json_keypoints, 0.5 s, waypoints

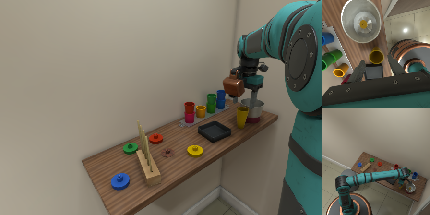R 425 -503 120, 0 0 -100, -100 9 0, 64. Base. Camera 93 217 458, 69 -58 -42, -66 -75 -6
{"arm": {"points": [424.4, -503.5, 239.6, 466.1, -507.1, 119.6, 382.9, -499.8, 119.6]}, "base": [0.0, 0.0, 0.000]}

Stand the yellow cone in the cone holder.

{"arm": {"points": [423.9, -503.8, 211.7, 465.6, -507.4, 91.7, 382.4, -500.1, 91.7]}, "base": [0.1, -0.1, 0.000]}
